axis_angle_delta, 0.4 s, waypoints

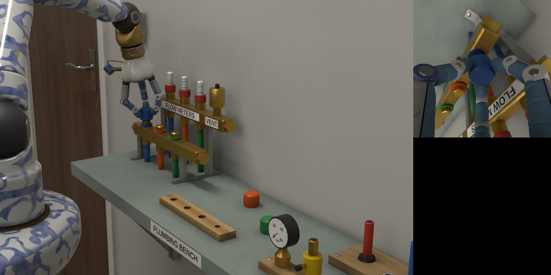R 604 86 143, 19 -7 -98, 89 -41 20, 28, tips 0 -22 146, 18 10 146, -20 11 145. Base. Camera -685 -931 541, 81 52 -28, 54 -84 0

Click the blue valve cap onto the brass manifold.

position: 0.0 0.0 -1.5; gripper: 1.3; thumb: 0.0 2.1 -1.0; index: -2.7 -1.5 -1.7; middle: 2.6 -1.3 -1.6
base: 0.0 0.0 0.0
